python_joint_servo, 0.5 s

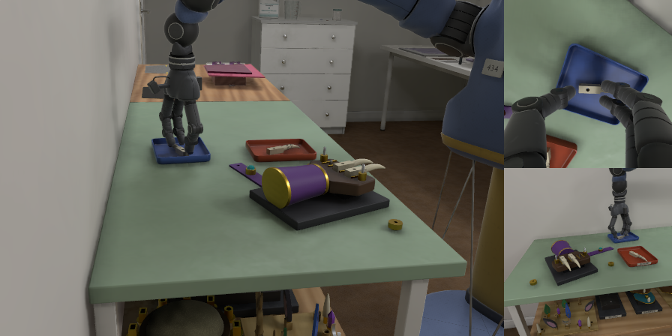R joints 120 31 -134 82 -68 27 -138, 898 -340 859, -1 -3 -100, 7 -100 3, 43, tips 0 -33 176, 15 32 178, -15 32 178. Torso joints 512. Camera 1366 749 1225, -49 -80 -34, -86 51 3
arm.servo_j([2.090, 0.540, -2.334, 1.423, -1.194, 0.478, -2.408])
arm.gripper.move(0.043)
arm.move_thumb(0.000, -0.033, 0.176)
arm.move_index(0.015, 0.032, 0.178)
arm.move_middle(-0.015, 0.032, 0.178)
torso.move(0.512)

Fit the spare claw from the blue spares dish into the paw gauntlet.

arm.servo_j([2.080, 0.543, -2.333, 1.425, -1.185, 0.467, -2.405])
arm.move_middle(-0.015, 0.033, 0.178)
